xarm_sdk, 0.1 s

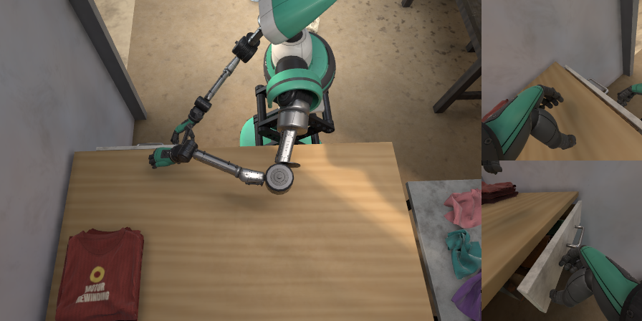R 500 176 711, -2 64 -77, 100 4 0, 51, tips 15 14 125, 21 80 125, 4 80 125, -13 80 122, -28 82 110. L 535 330 906, 4 -9 -99, -98 18 -6, 72, tips 15 -3 124, 21 -91 125, 4 -91 125, -12 -91 122, -28 -92 108. Base. Camera 263 896 2176, -2 -40 -92, -100 4 0
right.set_servo_cartesian([500.1, 176.2, 711.2, 179.7, -40.1, 92.4])
right.set_gripper_position(455)
right.move_thumb(15.0, 13.8, 124.5)
right.move_index(20.7, 80.3, 125.5)
right.move_middle(3.8, 80.1, 125.4)
right.move_ring(-13.0, 80.1, 121.7)
right.move_little(-27.6, 82.1, 109.6)
left.set_servo_cartesian([534.9, 330.4, 905.8, -176.8, -4.8, -100.6])
left.set_gripper_position(641)
left.move_thumb(14.5, -3.2, 124.5)
left.move_index(21.4, -90.7, 125.4)
left.move_middle(4.0, -90.5, 125.2)
left.move_ring(-12.4, -91.0, 121.7)
left.move_little(-27.6, -91.5, 108.4)
base.move(0.0, 0.0, 0.0)

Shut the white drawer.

right.set_servo_cartesian([499.2, 192.3, 713.9, 179.2, -40.5, 93.4])
right.set_gripper_position(476)
right.move_thumb(15.4, 14.2, 124.5)
right.move_index(23.4, 84.4, 126.3)
right.move_middle(3.8, 80.2, 125.4)
right.move_ring(-13.0, 80.2, 121.7)
right.move_little(-27.6, 81.4, 109.6)
left.set_servo_cartesian([534.9, 330.9, 905.5, -176.8, -4.8, -100.6])
left.set_gripper_position(643)
left.move_thumb(14.6, -3.6, 124.5)
left.move_index(21.4, -90.4, 125.4)
left.move_middle(4.1, -90.1, 125.2)
left.move_ring(-12.4, -91.2, 121.7)
left.move_little(-27.8, -92.9, 108.3)
base.move(0.0, -0.1, 0.0)
